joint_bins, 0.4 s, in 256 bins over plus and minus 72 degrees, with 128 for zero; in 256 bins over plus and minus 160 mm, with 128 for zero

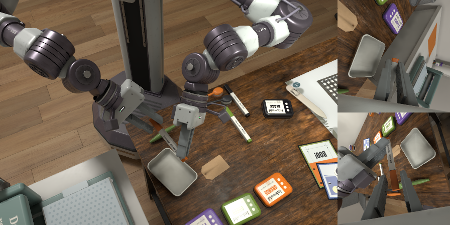R joints 81 -6 -83 75 -49 3 -47, 474 300 914, -6 75 -66, 55 -53 -65, 28. L joints 26 72 -23 127 -62 -42 17, 525 383 886, 74 4 -67, 67 -19 72, 13. Torso joints 648. Camera 806 439 1553, -51 -16 -85, -31 95 0

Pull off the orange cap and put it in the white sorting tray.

127 129 128 129 129 127 127 1 128 128 128 128 128 128 128 0 128
